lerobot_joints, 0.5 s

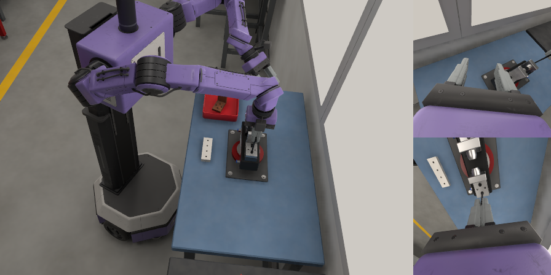R joints 127 1 42 65 -9 -87 132, 584 -41 1063, 1 0 -100, 93 36 1, 4. L joints 109 74 74 135 30 65 47, 532 204 1085, 80 -18 -58, -21 -98 0, 60. Torso joints 773. Base. Camera 761 -841 1980, -26 59 -76, 87 48 7
{"right_j1.pos": 126.7, "right_j2.pos": 1.2, "right_j3.pos": 41.8, "right_j4.pos": 65.3, "right_j5.pos": -9.3, "right_j6.pos": -86.7, "right_j7.pos": 132.4, "right_grip.pos": 5, "left_j1.pos": 108.6, "left_j2.pos": 73.8, "left_j3.pos": 74.1, "left_j4.pos": 134.9, "left_j5.pos": 29.9, "left_j6.pos": 64.8, "left_j7.pos": 47.0, "left_grip.pos": 64, "t1.pos": 773.0, "forward.pos": 0.0, "left.pos": 0.0, "turn_left.pos": 0.0}

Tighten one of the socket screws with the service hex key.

{"right_j1.pos": 125.5, "right_j2.pos": 3.1, "right_j3.pos": 45.7, "right_j4.pos": 65.0, "right_j5.pos": -12.1, "right_j6.pos": -89.5, "right_j7.pos": 120.1, "right_grip.pos": 0, "left_j1.pos": 108.7, "left_j2.pos": 73.9, "left_j3.pos": 74.1, "left_j4.pos": 135.0, "left_j5.pos": 30.0, "left_j6.pos": 64.9, "left_j7.pos": 46.9, "left_grip.pos": 64, "t1.pos": 772.7, "forward.pos": 0.0, "left.pos": 0.0, "turn_left.pos": 0.0}
